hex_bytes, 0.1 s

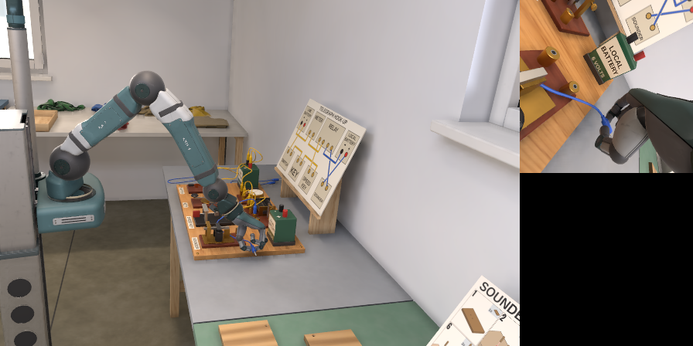R 32 719 1291, 13 95 -30, 95 -3 31, 0, tips 18 36 105, 19 56 108, 6 45 63. Base. Camera 755, 2 33 94, 100 -7 0

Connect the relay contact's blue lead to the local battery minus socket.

7F28037D1800800800FFF800800800800800800800800800800800800
